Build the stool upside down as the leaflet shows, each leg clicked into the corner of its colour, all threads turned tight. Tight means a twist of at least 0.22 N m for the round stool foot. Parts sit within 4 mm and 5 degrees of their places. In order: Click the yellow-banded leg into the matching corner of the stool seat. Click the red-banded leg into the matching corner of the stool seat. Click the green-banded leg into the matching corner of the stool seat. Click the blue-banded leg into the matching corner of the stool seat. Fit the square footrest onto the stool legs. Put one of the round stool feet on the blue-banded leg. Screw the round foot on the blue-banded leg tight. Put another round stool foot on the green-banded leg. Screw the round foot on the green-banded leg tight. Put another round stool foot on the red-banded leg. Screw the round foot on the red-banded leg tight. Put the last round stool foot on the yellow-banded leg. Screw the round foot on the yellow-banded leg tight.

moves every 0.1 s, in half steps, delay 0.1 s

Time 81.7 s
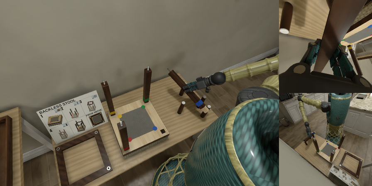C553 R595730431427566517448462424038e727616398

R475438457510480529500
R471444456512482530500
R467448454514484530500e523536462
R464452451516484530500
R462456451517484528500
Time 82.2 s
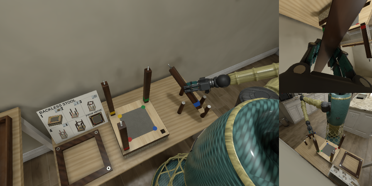C553 R588714419409541510473461412038e733619387

R458462448517484528500
R456466446517484528500
R456470444517484528500
R457476440515484528500e493566505
R453482436513482528500
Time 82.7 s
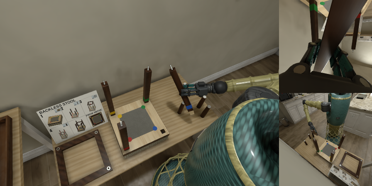C553 R576705405401514501495472404038e736637380

R452488432513480528500
R452492430513480528500
R454500430511480526500e464566544
R456504430509480523500e452552563
R460508435507482521500e452548563
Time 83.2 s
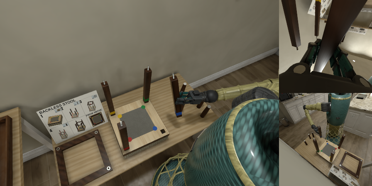C553 R564702387402488484517486403038e731658387

R463512441506482517500e451552552
R467514444504482515500e454554543
R467514444504484515500e458560529
R468518446504486515500e463574506
R470518446504486513500e467580488
